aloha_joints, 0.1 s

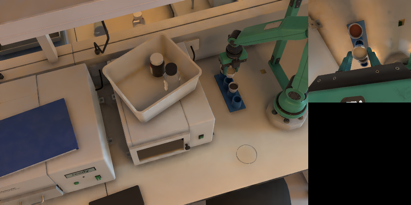R joints 47 -2 133 49 43, 199 -217 140, 0 0 -100, -100 0 0, 44. Camera 681 640 1478, -7 -51 -86, -96 26 -8
[0.827, -0.028, 2.313, 0.861, 0.747, 0.40]

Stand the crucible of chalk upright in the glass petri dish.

[0.818, -0.036, 2.313, 0.868, 0.743, 0.36]
